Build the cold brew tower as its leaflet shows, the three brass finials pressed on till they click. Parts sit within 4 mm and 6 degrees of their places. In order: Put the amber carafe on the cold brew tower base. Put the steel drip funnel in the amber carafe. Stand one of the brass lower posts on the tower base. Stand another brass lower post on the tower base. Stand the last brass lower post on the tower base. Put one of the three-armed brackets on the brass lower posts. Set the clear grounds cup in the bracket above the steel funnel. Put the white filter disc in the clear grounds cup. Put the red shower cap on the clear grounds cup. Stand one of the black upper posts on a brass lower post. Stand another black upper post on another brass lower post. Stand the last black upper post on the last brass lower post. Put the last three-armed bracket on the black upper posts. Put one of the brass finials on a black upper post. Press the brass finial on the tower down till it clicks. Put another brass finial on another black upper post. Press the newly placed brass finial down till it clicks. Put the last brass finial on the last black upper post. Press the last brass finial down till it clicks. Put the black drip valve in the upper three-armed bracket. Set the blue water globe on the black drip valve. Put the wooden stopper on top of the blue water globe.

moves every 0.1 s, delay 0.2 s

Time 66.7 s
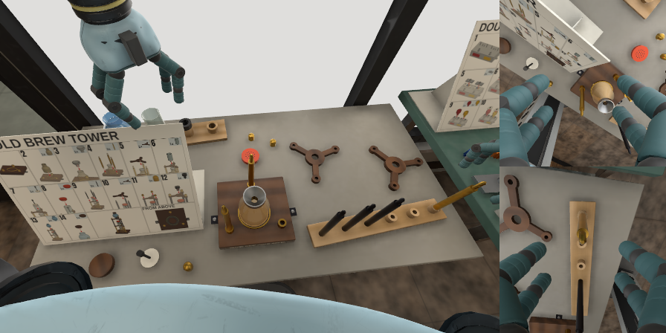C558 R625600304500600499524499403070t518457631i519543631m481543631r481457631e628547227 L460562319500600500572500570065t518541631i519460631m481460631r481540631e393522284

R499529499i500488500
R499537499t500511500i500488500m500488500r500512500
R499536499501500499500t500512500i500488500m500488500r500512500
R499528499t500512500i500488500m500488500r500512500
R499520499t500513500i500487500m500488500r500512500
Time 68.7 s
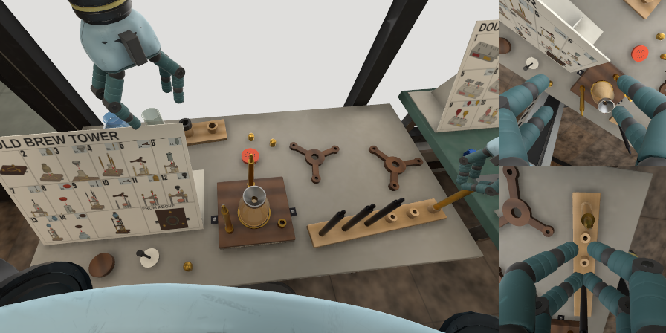C558 R617602304501600501523501403003t518491629i519509629m481506631r481495631e628547227 L460562319500600500572500570065t518541631i519460631m481460631r481540631e393522284

R423490502499500501500t500504500i500497500
R423493500t500505500i500495500m500497499
R422495497t501505498i500493497m500490496r500510496e493501544
R422495495t501510495i500484492m500481490r500519490e490501547
R422496492t500505497i500492496m500490495r500510495e487498550
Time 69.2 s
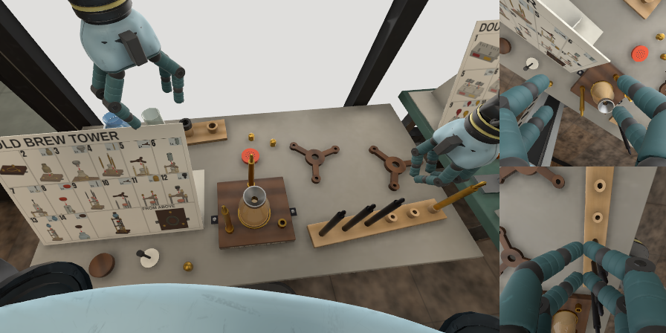C558 R588597305501600501523500403000t518494631i519507631m481507632r481493632e627548238 L460562319500600500572500570065t518541631i519460631m481460631r481540631e393522284

R423497490t500502499i500495498m500493497r500507497e481500553
R423498487i500496498m500494497r500506497
R424499484m500494497r500506497
R424499482i500496498
R424501480t500502499m500494497r500506497
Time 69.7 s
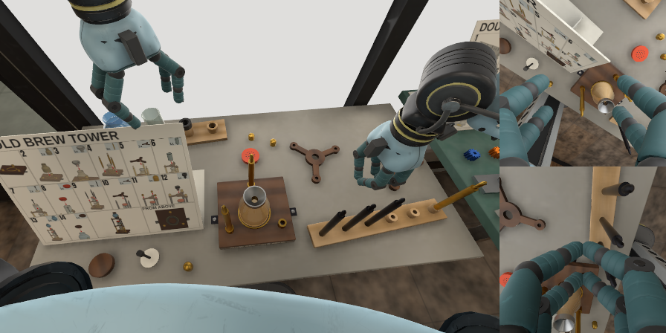C558 R557595302501600500523500403000t519494631i519507631m481506632r481494632e622547258 L460562319500600500572500570065t518541631i519460631m481460631r481540631e393522284

R424503479
R428509480r500505497
R434516482m500495497
R448523485i500496498
R467527489
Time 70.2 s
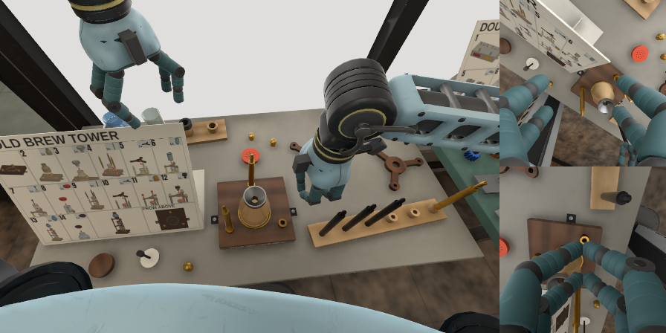C558 R528597295502600501523500403000t519494631i519507631m481506631r481494631e604548281 L460562319500600500572500570065t518541631i519460631m481460631r481540631e394522284

R483524493r500505498
R493515496500500502500
hold
hold
R500501499t500502499i500497499m500496498r500504498
